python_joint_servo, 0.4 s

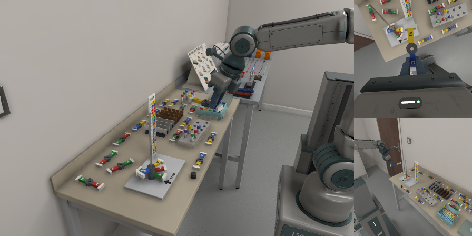R joints 80 -10 -7 113 -10 59 26, 46 -391 1147, -11 -32 -94, -95 32 1, 14. Torso joints 470. Base. Camera 815 -222 1491, -83 -32 -46, -37 93 2
arm.servo_j([1.397, -0.176, -0.118, 1.978, -0.176, 1.026, 0.446])
arm.gripper.move(0.014)
torso.move(0.470)
base.move(0.000, 0.000, 0.000)

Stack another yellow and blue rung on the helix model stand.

arm.servo_j([1.354, 0.135, -0.043, 1.602, -0.302, 1.218, 1.047])
arm.gripper.move(0.000)
